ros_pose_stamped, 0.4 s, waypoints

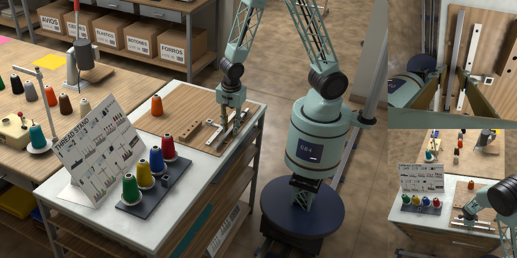R 330 -351 38, -9 0 -100, -1 -100 0, 38. Camera 1784 256 1155, -71 -40 -58, -48 88 0
pose: {position: {x: 0.3304, y: -0.3506, z: 0.0375}, orientation: {x: -0.999, y: 0.004, z: 0.044, w: 0.000}}
gripper: {position: 0.0379}

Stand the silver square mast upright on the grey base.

pose: {position: {x: 0.3306, y: -0.3508, z: 0.0374}, orientation: {x: -0.999, y: 0.004, z: 0.043, w: -0.001}}
gripper: {position: 0.0000}
